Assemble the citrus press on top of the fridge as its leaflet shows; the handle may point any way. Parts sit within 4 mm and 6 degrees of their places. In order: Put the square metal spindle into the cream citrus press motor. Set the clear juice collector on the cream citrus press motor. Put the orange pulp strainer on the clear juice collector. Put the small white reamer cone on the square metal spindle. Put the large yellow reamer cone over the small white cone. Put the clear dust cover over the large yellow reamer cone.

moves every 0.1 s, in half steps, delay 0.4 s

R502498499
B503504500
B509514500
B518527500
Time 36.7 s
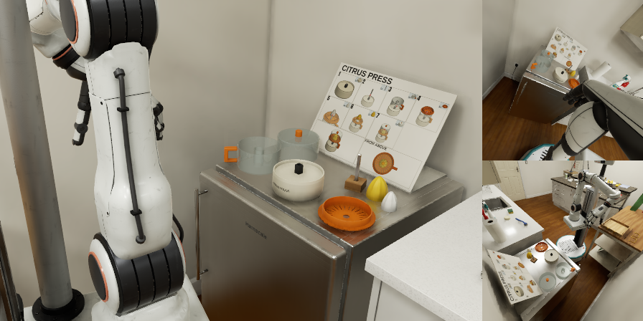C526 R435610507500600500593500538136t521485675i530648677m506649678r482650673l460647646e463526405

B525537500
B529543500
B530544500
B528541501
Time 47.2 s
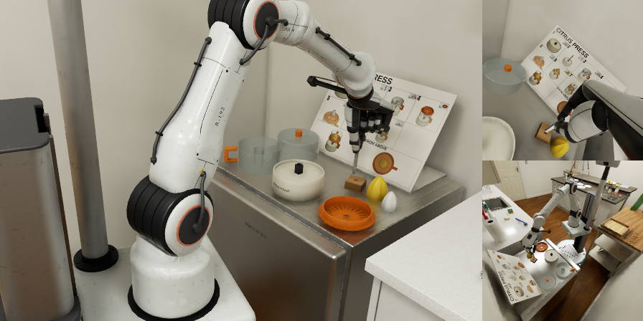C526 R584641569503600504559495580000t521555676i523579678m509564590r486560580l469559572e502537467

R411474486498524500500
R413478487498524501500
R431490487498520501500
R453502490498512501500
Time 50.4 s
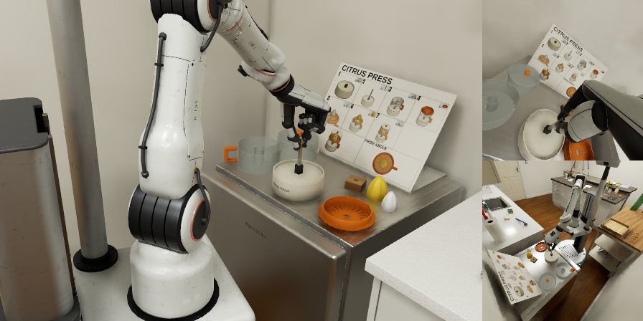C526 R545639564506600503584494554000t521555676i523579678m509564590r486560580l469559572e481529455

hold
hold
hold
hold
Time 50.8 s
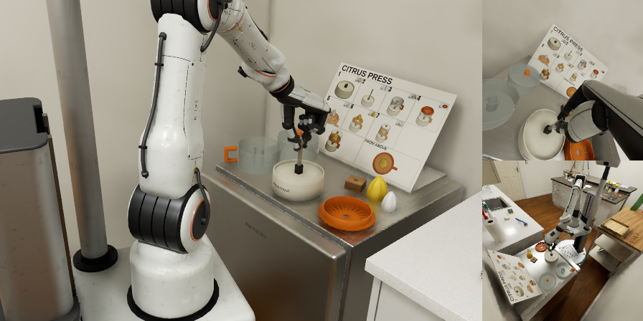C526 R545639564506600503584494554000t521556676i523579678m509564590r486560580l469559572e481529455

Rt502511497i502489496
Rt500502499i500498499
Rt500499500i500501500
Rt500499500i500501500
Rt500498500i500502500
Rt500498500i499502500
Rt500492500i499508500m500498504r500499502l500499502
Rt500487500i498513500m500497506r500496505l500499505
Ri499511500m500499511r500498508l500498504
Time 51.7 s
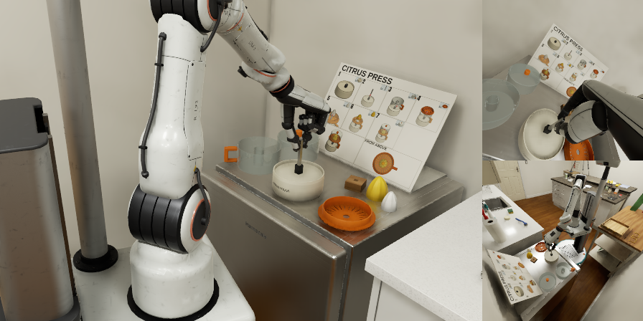C526 R545639564506600503584494554000t521553677i523581678m509564590r486560580l469559572e481529455

Ri499506500m500500508r500499506l501498507
Ri500501500m499500507r500500504l501499505
Rm499500503r500500503l500501504
R500488498m499500503r500500503l500500502
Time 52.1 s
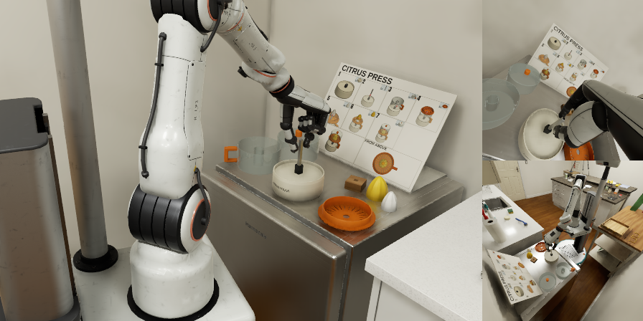C526 R545639564506600503584494554008t521546677i522588678m509562593r486558582l469558574e481529455

R499468498m500501503r500500503l500500502
R496452501500504500500r500500503
R489452512500510500500r500500503l501499502
R480466530500518502500m500500501
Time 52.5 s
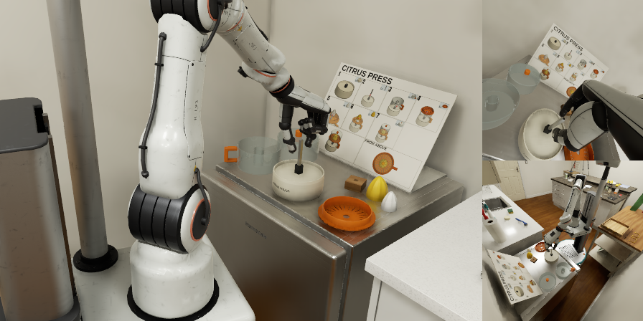C526 R545639564506600503584494554017t521540676i522594678m509561602r486557589l469557581e481529455

R467486551499532504500
R456508567499544504500
R450526578499550504500
R447538580499550504500
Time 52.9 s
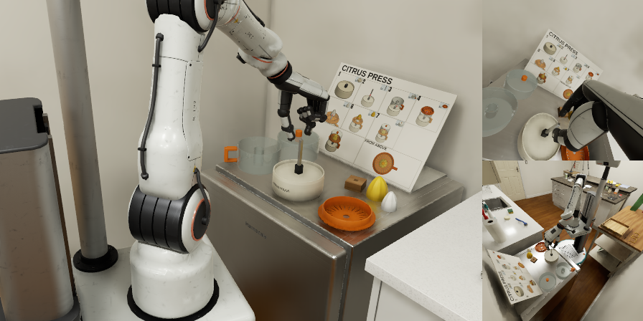C526 R543630566506600503587494549017t521539676i522594678m509562605r486557593l469556584e480528453

R450544576499548504500
R453548573499546504500
R454554569499544504500
R458554562501538504500
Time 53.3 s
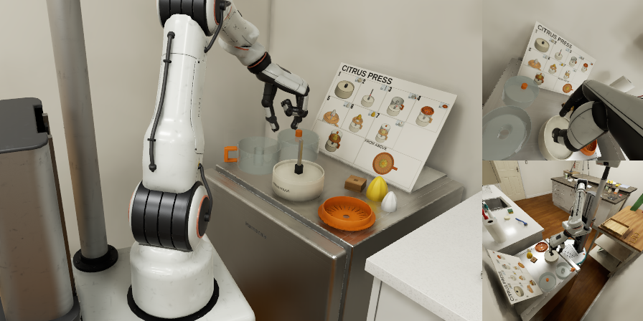C526 R535631579504600501598496522017t521539676i522594678m509562605r486557594l470556584e481533470

R468548546501528502500
R480540530501520502500
R491522512501510502500
hold
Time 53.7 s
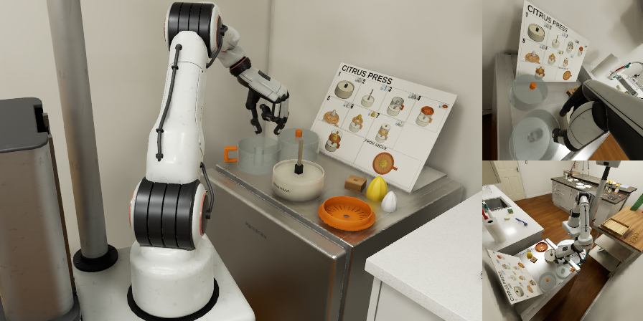C526 R524642596501600499599499486017t521539676i522594678m509562605r486557594l470556584e480550496

hold
R500498498
Ri499500500
Rt500490502i499515500m499501506r500500501
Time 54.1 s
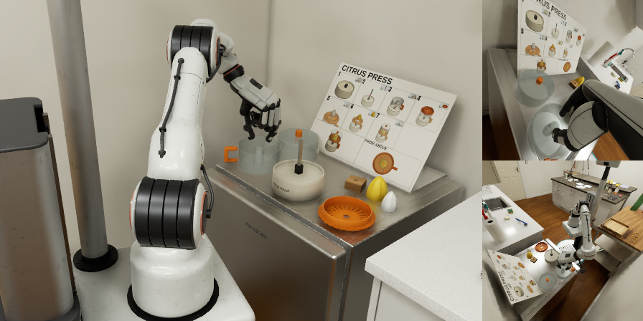C526 R519651603500600500595500469017t521539676i522594678m509562605r486557594l470556584e479563507

R499498498t500460502i499546495m498517531r498504521l501499509
Rt500431490i504573481m496563552r495535555l499508540
Rt498428477i506569472m497600540r494593559l492557563
Rt500448472i505539478m499596512r497614528l486615530
Rt499474480i505519486r501585497l485612489
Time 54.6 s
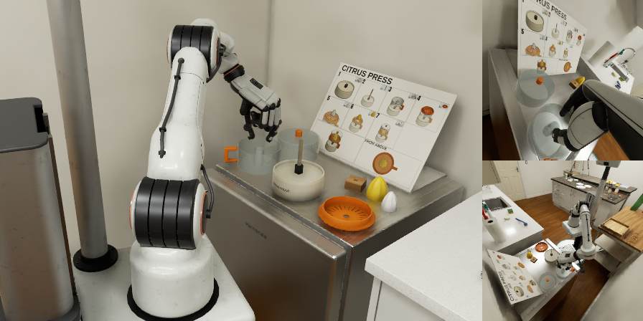C526 R520650603500600500595500470018t521539677i521594678m509562606r486557594l470556584e479563507

Rt502491490i504508493m501525492l493566466
Rt501497496m500513494r501517491
R499502498t501502501i501498503m500503502r500504500l504495506
R498522500t500509506i500491510m500493508r500496507l504488513
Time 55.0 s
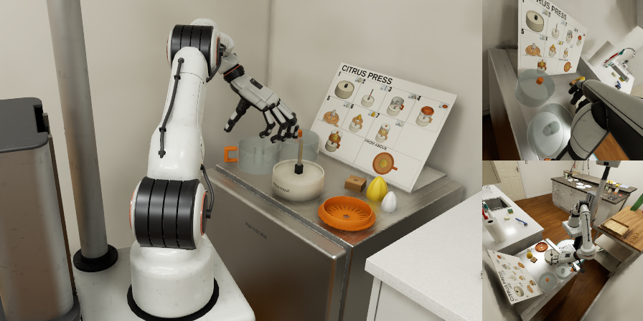C526 R519651603500600500595500470136t520464665i526672657m505641661r480618660l467586644e479563507

R498542500498500500500t500511511i500489512m500488512r500489512l503488513
R498544500t500512511i500488511m500488511r500488511l501489510
R498530500t500510508i500488511m500488510r500487510l500493506
R499514498t500511507i500488510m500488510r500487510l500494505
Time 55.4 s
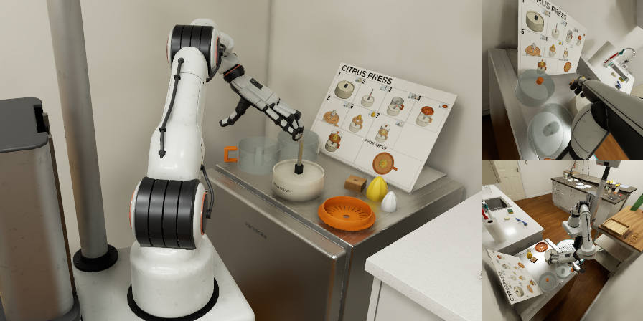C526 R519650603500600500595500470136t521448649i530684647m506683650r482682646l456677619e479563507

R501504496i500488509m500490508l500496503
Rt500505503i500493504m500495503
Rt500503501i500496502m500497501r500498501
Rt500503502i500499501m500499501
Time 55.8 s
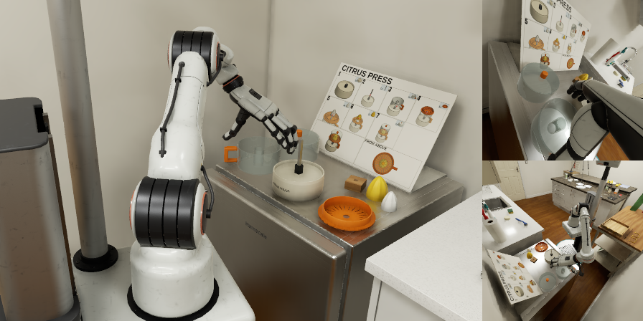C526 R519659604500600499595500470136t521462662i530669663m506669665r482668660l460660637e479566510

Rt500501501i500499501m500499501
Rt500502499i500496502m500498501
Rt500499500i500499501m500499501r500499501l500499501
Rt500505503i500495503m500495503r500496503l500495503
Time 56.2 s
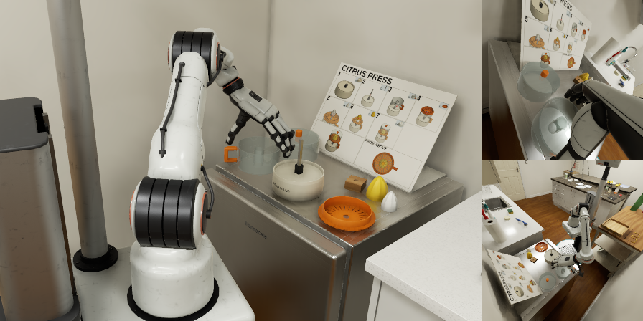C526 R519660604500600499595500470136t521471668i530658671m506659672r482660667l460656640e479566510

Rt500503503r500495503
Rt500506503i500494503m500495503r500495503l500495503
Rt500505503i500495503m500495503r500495503l500495503
Ri500495502m500495502r500495502l500496503
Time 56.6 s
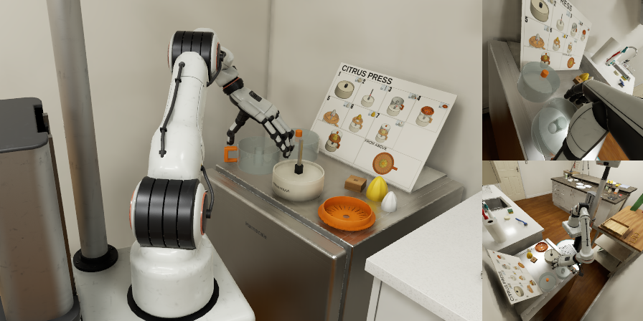C526 R519660604500600499595500470136t521474668i530656673m506657673r482659667l460656640e479566510

Rt500504502i500496502m500495501r500494501l500497502
Rt500505502i500497501m500495500r500495501
Rt500504502m500495500r500494500l500499501
Rt500504502i500503499m500495500r500494500
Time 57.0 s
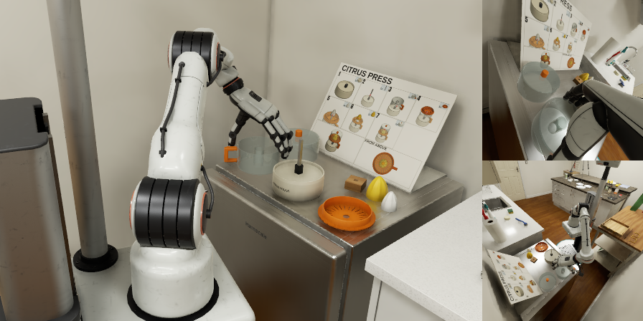C526 R519660604500600499595500470136t521478672i530651676m506652676r483654671l460650644e479566510

Rm500495500
Rt500499500m500495500r500495500l500499501
Rt500505502i500498501m500498501r500499500l501496502
Rt500513503i500493502m500497501
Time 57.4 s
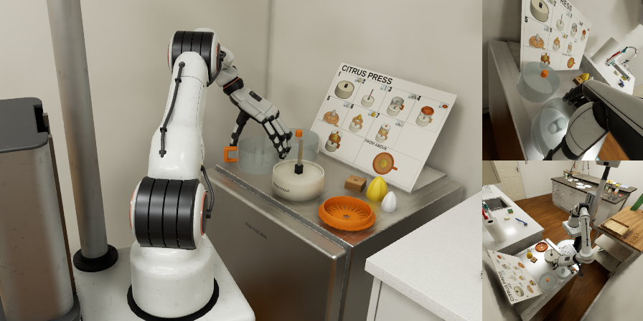C526 R519660604500600499595500470136t521484675i530646678m506645678r483646673l460646646e479566510

Rt501521505i500490503m500495501l500498501
R499498498t500518504m500494500
Rt500521505i500490503m500491500r500498500l499500500
Rr500497500l500499500
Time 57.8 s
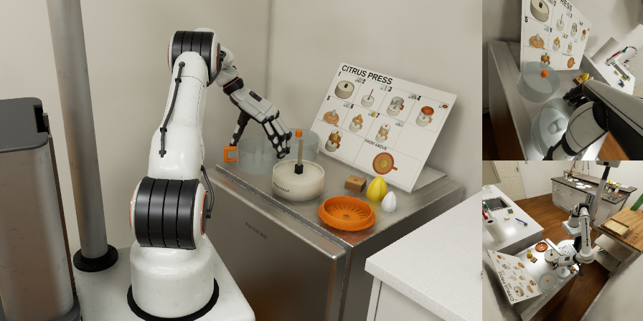C526 R519660604500600499595500470136t521484675i530650676m506642678r483640672l460643648e479566510

hold
hold
R501476496
R501448494
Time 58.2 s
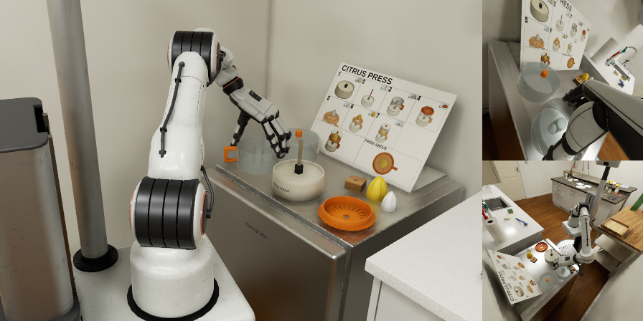C526 R519660604500600499595500470136t521486676i530646678m506642678r483640672l461638651e479566510

R506418491
R511404482
R517398473
R524402463
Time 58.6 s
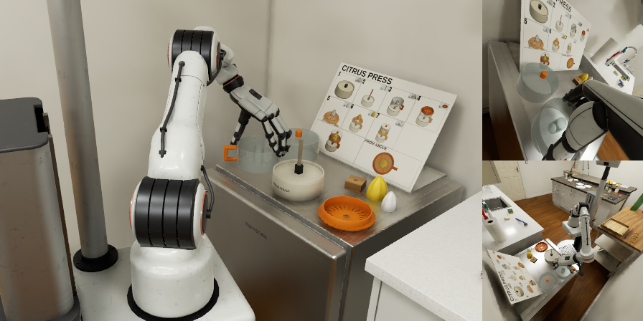C526 R519657604500600499595500470136t521487676i530646678m506642678r483638672l462633652e479565509

R531410452
R536422445
R543430436
R548438430
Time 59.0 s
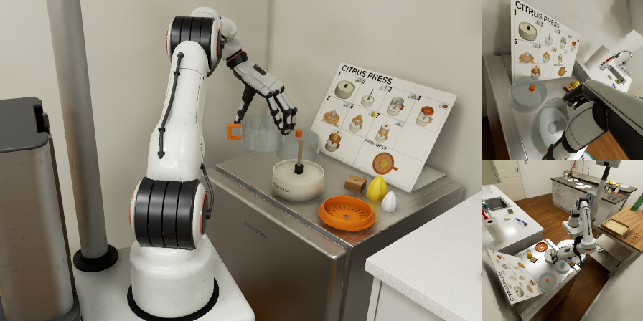C526 R522637600500600500595500470136t521487676i530646678m506642678r483638672l462633652e479558503

R552450422
R553462420498500501500
R552480422
R548496430
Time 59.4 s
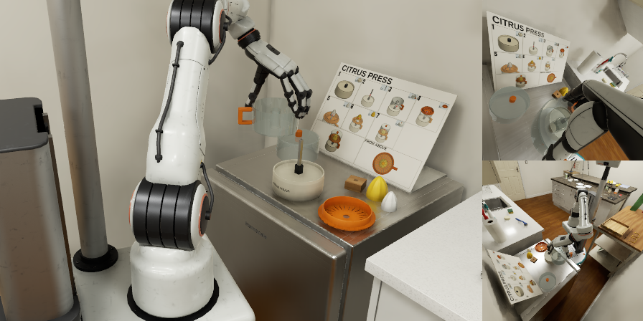C526 R529622589500600500595500470136t521487676i530646678m506642678r483638672l462633652e481546492

R533512450
R517518471
R505514489
hold
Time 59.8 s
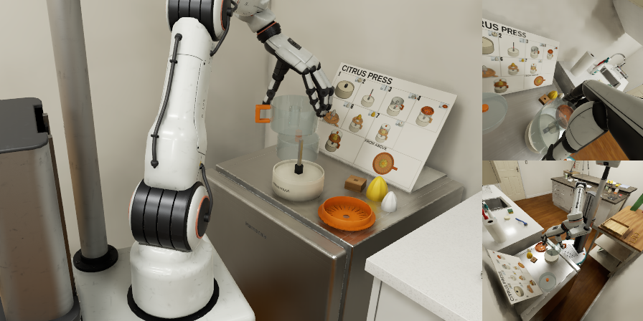C526 R541614572499600500595501470136t521487676i530646678m506642678r483638672l462633652e484537477

hold
hold
R501504496
R503514497502500500500
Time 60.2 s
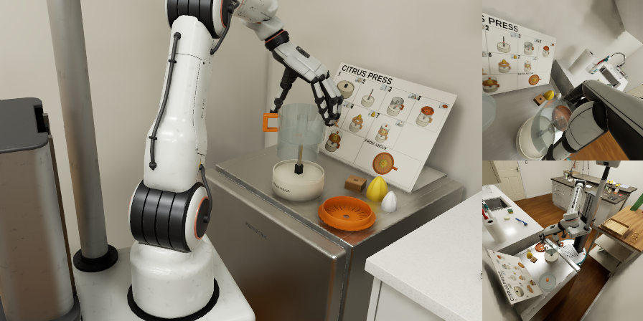C526 R546618565499600499595501470136t521487676i530646678m506642678r483638672l462633652e484535472

R502530499
R499544498
R499558498
R499566498
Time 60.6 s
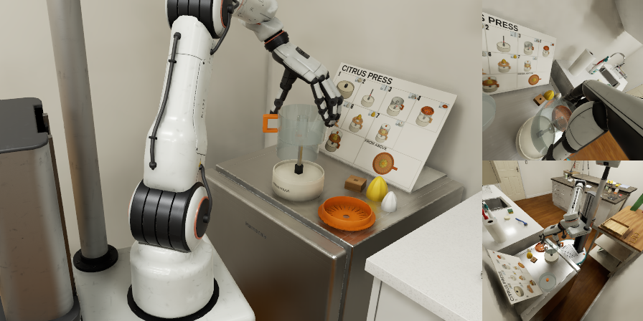C526 R546618565499600499595501470136t521487676i530646678m506642678r483638672l462633652e484535473

R500566498
R499560498
R499546498t499521504i499491502m501491500
R499534498
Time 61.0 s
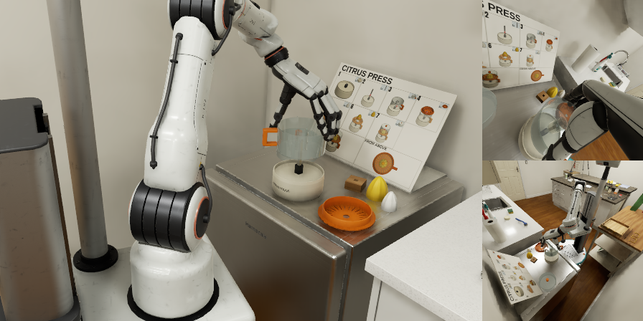C526 R546630565499600499595501470136t521487676i530646678m506642678r483638672l462633652e485536475

R500522498
R499518496
R499508496
hold
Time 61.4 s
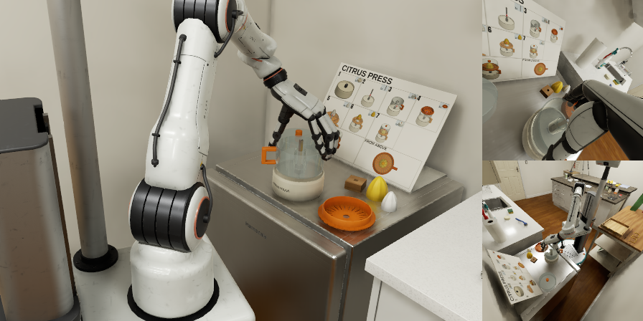C526 R546642565499600499595501470136t521487676i530646678m506642678r483638672l462633652e486538478

R499502498
hold
R500498498500500500500
Rt501522505i499493502
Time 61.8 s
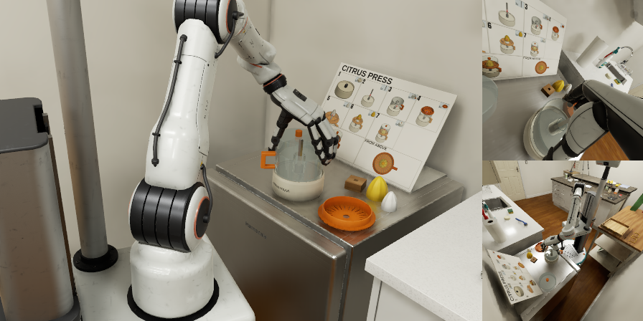C526 R546646565499600500595501470135t520486676i530645678m506640678r483638672l462633652e486539480

hold
hold
Rt501519504i499495501m500494500l499504498
Rt500508502i499498501m500497500l499502499
Rt500499500i500499500m500499500l500501500
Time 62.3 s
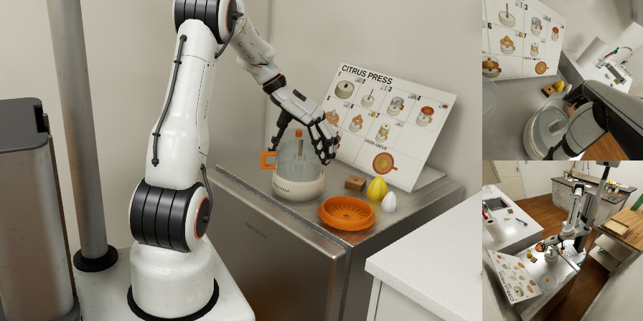C526 R546646566500600500595500470136t520486676i530645678m506640678r483638672l462633652e486539480

Rt500498499i500501500m500501500r500501500l500502499
Rt500499499i500502499m500502500r500503500l500504498
Rt500499499i500504498m500503500r500504500l500503499
Rt500497498i500507497m500505500r500506500l500505498
Rt501494496i500510495m500510498r500509500l499507497
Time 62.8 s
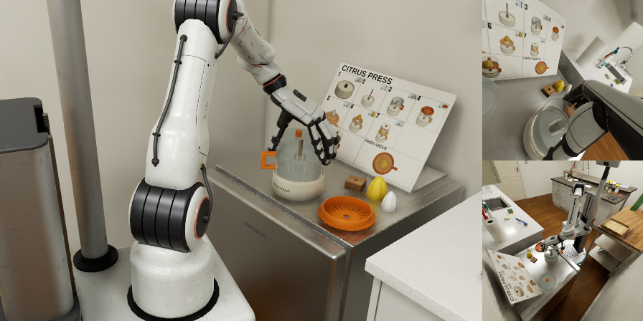C526 R546646566500600500595500470136t521484675i530645678m506641678r483638672l462631653e486539480

Rt500497498i501513494m500509498r500511498l499509496
Rt500501500i501513493l499511494
Rt502502502i500505497l499509495
R499482496500500502500t500502502i500499500l499505497
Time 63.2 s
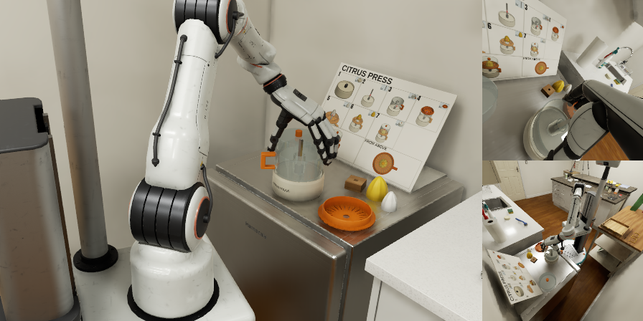C526 R546646566500600500595500470136t521482674i530645678m506644678r483642672l462637651e486539480

R502462492t500501501i500496502l499502498
R514444479l500501499
R526438461500502500500
R541440444500504500500
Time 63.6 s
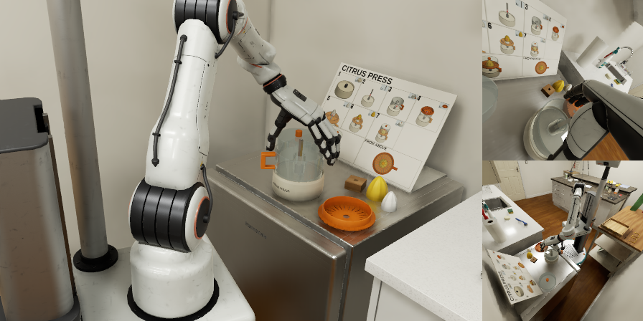C526 R546646566500600500595500470136t522480672i530656673m506653676r483653671l461648645e486539480

R551452428500506500500
R559474422500506500500
R560494418500506500500
R559520422498506500500
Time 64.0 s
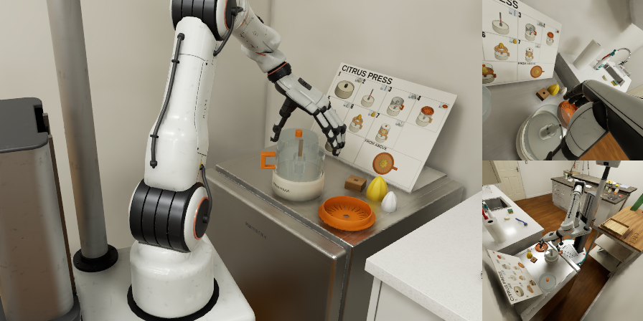C526 R549635562499600500595501470136t522481673i530652675m506653676r483653671l460651643e486536474

R553540429499506498500
R544564441
R535582451499504498500
R525594467
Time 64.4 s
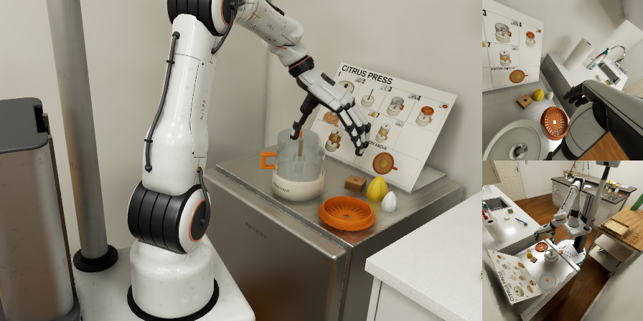C526 R561629545498600500594502466136t522481673i530652675m506653676r483653671l460651643e486531463

R516596479
R507582487500502498500
R501558494
R499532498
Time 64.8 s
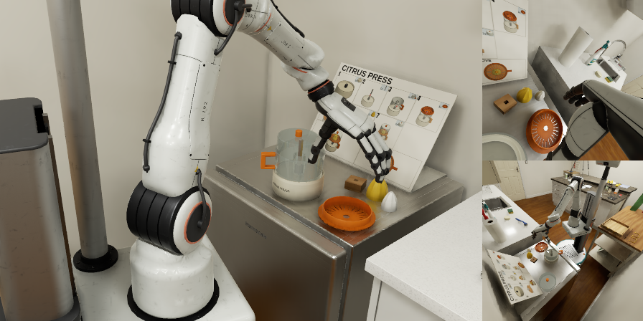C526 R570640533498600500593502463136t522481673i530652675m506653676r483653671l460651643e489531461

hold
hold
hold
hold
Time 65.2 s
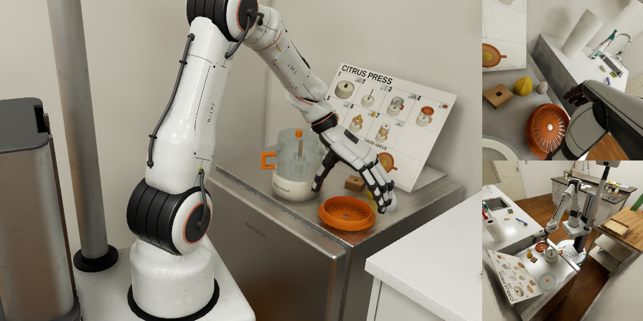C526 R574659529498600500592502462136t522481673i530652675m506653676r483653671l460651643e495535467

hold
Rt500501501i501499501m501499501r499478503l500493504
Rt500502501i503498501m502498501r500434489l503456510
Rt500503502i503497502m503497502r503409448l508417489
Rt500503501m502497501r504433426l510416448
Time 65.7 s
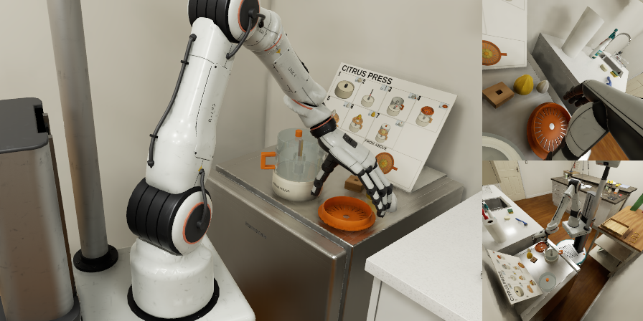C526 R573661529499600500592501462136t522481673i530652675m506653676r483653671l460651643e495535468

Rr502473440l507453435
Rr501497473l502489458
Rl500500488
Rr501500497l501500497
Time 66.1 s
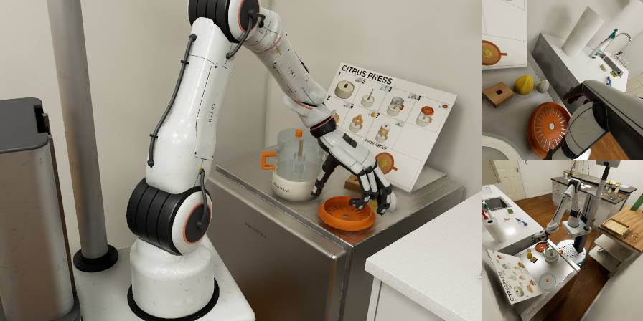C526 R573661529499600500592501461136t522483675i533650676m508650678r484568639l465582645e495535468

Rl501500497
hold
R500510498500500498500l500500498
R500524498l500501498
R499530498500500498500
R499524498
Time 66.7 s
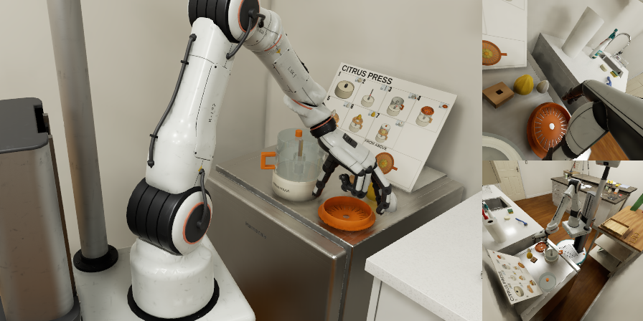C526 R573661529499600500592501462136t522484675i533649677m509649678r486557594l470555588e495535468

R499514498
hold
hold
hold
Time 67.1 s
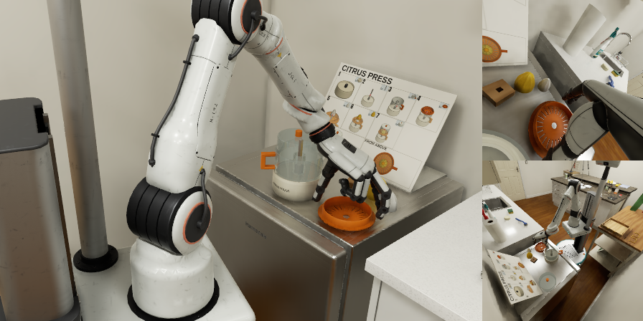C526 R574666529500600500592500462136t522484675i533649677m509649678r486557594l470555585e496536470

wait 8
Rt500510501i500493501m500495500
Ri500492501
Rt500509501i500493501m500494500
Rt499507500i500495500m500494500
Rt500507500i500495500m500494500
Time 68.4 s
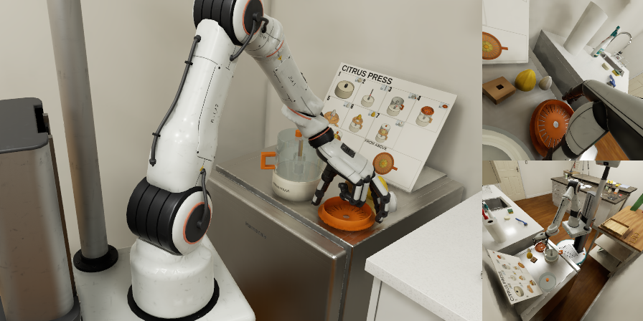C526 R574668529500600500592500462136t522484675i533649677m509649678r486557594l470556585e497537471

Rt500501500i500501500m500494500
Rt500505501i500499501m500498501
Rt500513502i500494501m500496501r500501497l500500498
Rt500521502i500490502m500493501r500500496l501500496
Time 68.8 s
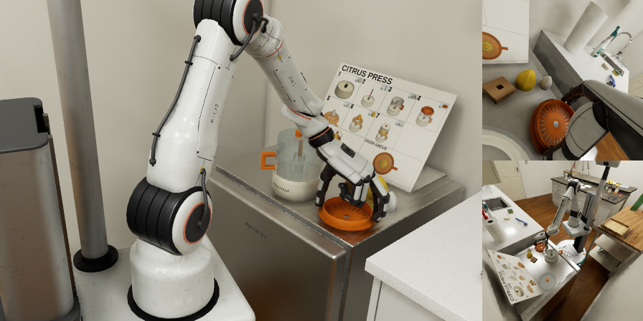C526 R574668529500600500592500462124t522495676i533640678m509642678r486557594l470556585e497537471

Rt500523501i500489501m500489500r500500496
Rr499500496l501501496
Rr499500496l501501496
Rr500500496
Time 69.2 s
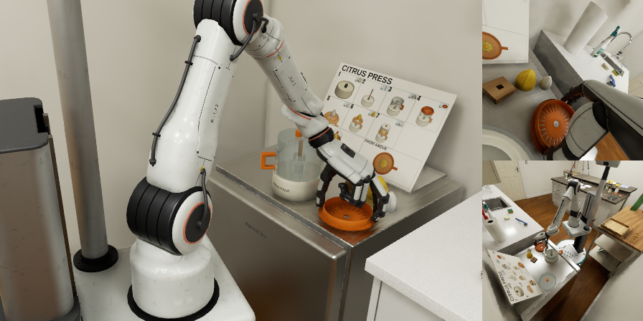C526 R574668529500600500592500462121t521497676i533639678m509640678r486557593l470556585e497537471

R500490498t501521501r500501496l500501497
R500466498r500501496l500501497
R499440498
R499412498r500501496l500501497
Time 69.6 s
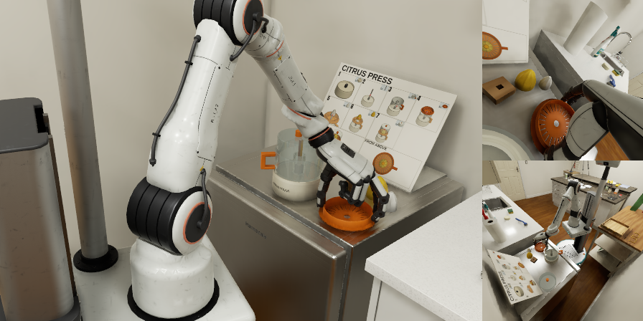C526 R574668529500600500592500462119t521499677i534639678m509640678r486557588l470557579e497537471

R496400501
R490396508
R483402518i499489502r499502499l500501498
R471410534
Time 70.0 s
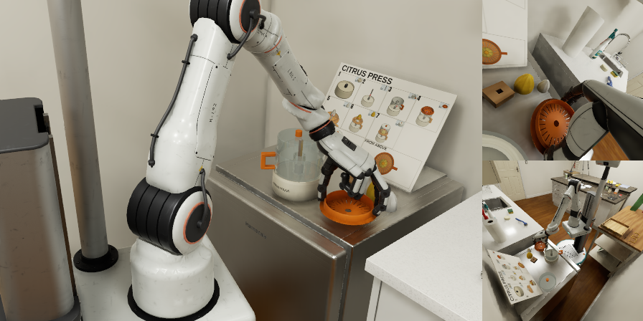C526 R574661529500600500592500462119t521499677i534639678m509640678r486558583l470558575e495535468

R457422547
R448436559r500502499
R442452568
R436468575499500504500
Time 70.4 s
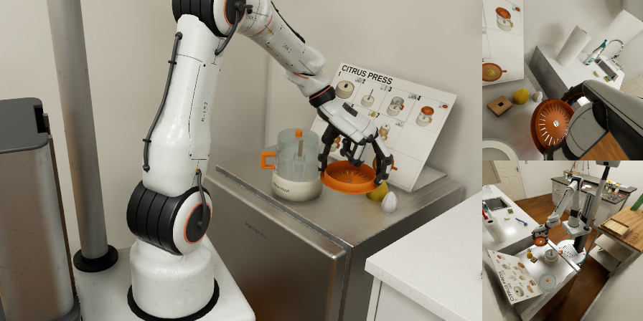C526 R572642531501600500592500462119t521499677i534639678m509640678r486558580l469559573e488531460

R436480577
R436494575
R442506566
R460514546
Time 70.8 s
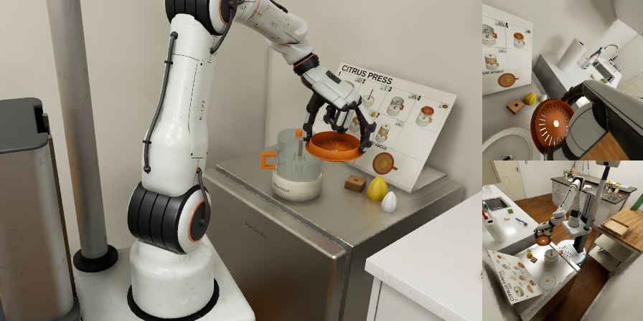C526 R561625544501600500592499461119t521499677i534639678m509640678r486561579l469559572e486531462

R477514525
R489508510
hold
hold
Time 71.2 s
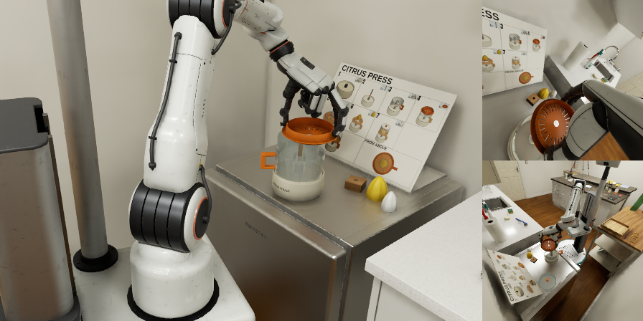C526 R549623559500600499592500461119t521499677i534639678m509640678r486561579l469559572e485535473

R500498498
R500500498500500502500
R500506498
R499518498498500501500
